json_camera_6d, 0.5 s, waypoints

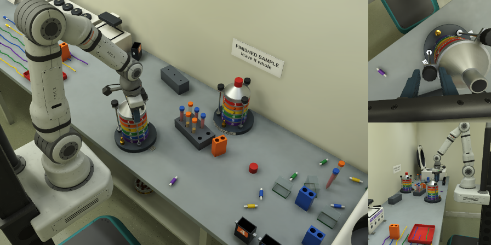R -181 -27 1419, 0 68 73, -35 -69 64, 34. Base. Camera 1203, 0 -69 -72
{"arm": {"position": [-0.181, -0.027, 1.419], "rotation": [-0.937, 0.256, -0.236, -0.348, -0.686, 0.639], "gripper": 0.034}, "base": [0.000, 0.000, 0.000]}

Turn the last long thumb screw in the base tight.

{"arm": {"position": [-0.180, -0.027, 1.419], "rotation": [-0.837, 0.402, -0.373, -0.548, -0.614, 0.569], "gripper": 0.018}, "base": [0.000, 0.000, 0.000]}
